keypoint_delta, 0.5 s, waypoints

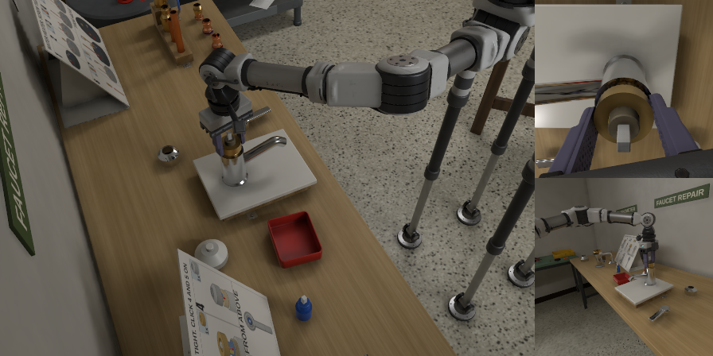R -124 908 838, 0 100 0, -80 0 -61, 50. Base. Camera 1068, -3 78 63, 100 4 0

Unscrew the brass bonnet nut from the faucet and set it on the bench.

R500497500508500514492500486 B500500500
